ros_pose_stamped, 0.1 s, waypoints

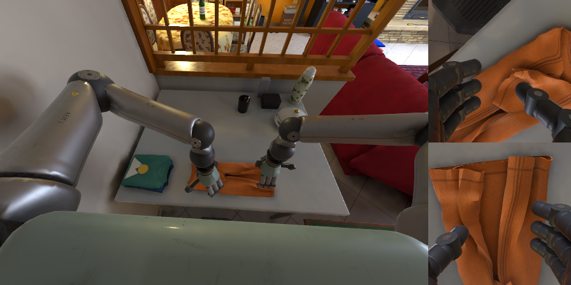R 381 -209 84, -1 0 -100, -100 0 1, 67, tips 0 -43 145, 23 41 146, 0 41 146, -23 41 146. L 315 35 112, -7 -6 -100, 70 71 -10, 36, tips 0 26 144, 23 -28 146, 0 -27 147, -23 -28 147. Base. Head 3 56. Camera 126 3 722, 56 3 -83, 5 -100 0
right_pose: {position: {x: 0.3811, y: -0.2087, z: 0.0843}, orientation: {x: 0.706, y: -0.708, z: -0.003, w: 0.005}}
right_gripper: {position: 0.0666}
right_thumb: {thumb_x: 0.0000, thumb_y: -0.0431, thumb_z: 0.1449}
right_index: {index_x: 0.0230, index_y: 0.0413, index_z: 0.1462}
right_middle: {middle_x: 0.0000, middle_y: 0.0412, middle_z: 0.1464}
right_ring: {ring_x: -0.0230, ring_y: 0.0415, ring_z: 0.1464}
left_pose: {position: {x: 0.3154, y: 0.0347, z: 0.1124}, orientation: {x: -0.381, y: -0.923, z: 0.043, w: 0.021}}
left_gripper: {position: 0.0357}
left_thumb: {thumb_x: 0.0000, thumb_y: 0.0262, thumb_z: 0.1444}
left_index: {index_x: 0.0230, index_y: -0.0278, index_z: 0.1465}
left_middle: {middle_x: 0.0000, middle_y: -0.0273, middle_z: 0.1465}
left_ring: {ring_x: -0.0230, ring_y: -0.0278, ring_z: 0.1466}
base: {forward: 0.0000, left: 0.0000, turn_left: 0.000}
head: {pan: 0.054, tilt: 0.977}

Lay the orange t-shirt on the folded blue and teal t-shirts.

right_pose: {position: {x: 0.3829, y: -0.2062, z: 0.0785}, orientation: {x: 0.707, y: -0.708, z: 0.001, w: 0.001}}
right_gripper: {position: 0.0734}
right_thumb: {thumb_x: 0.0000, thumb_y: -0.0471, thumb_z: 0.1449}
right_index: {index_x: 0.0230, index_y: 0.0453, index_z: 0.1462}
right_middle: {middle_x: 0.0000, middle_y: 0.0462, middle_z: 0.1464}
right_ring: {ring_x: -0.0230, ring_y: 0.0455, ring_z: 0.1464}
left_pose: {position: {x: 0.3170, y: 0.0433, z: 0.1137}, orientation: {x: -0.367, y: -0.929, z: 0.037, w: 0.022}}
left_gripper: {position: 0.0361}
left_thumb: {thumb_x: 0.0000, thumb_y: 0.0282, thumb_z: 0.1444}
left_index: {index_x: 0.0230, index_y: -0.0258, index_z: 0.1465}
left_middle: {middle_x: 0.0000, middle_y: -0.0266, middle_z: 0.1463}
left_ring: {ring_x: -0.0230, ring_y: -0.0258, ring_z: 0.1466}
base: {forward: -0.0006, left: 0.0006, turn_left: 0.000}
head: {pan: 0.050, tilt: 0.977}
